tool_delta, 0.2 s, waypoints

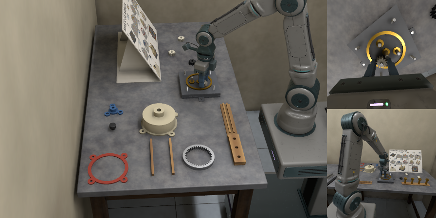R 163 1118 1456, 0 100 0, 44 0 90, 32. Base. Camera 1161, 0 66 75, 100 0 0

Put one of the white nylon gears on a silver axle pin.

R500500502500500500468 B500500500
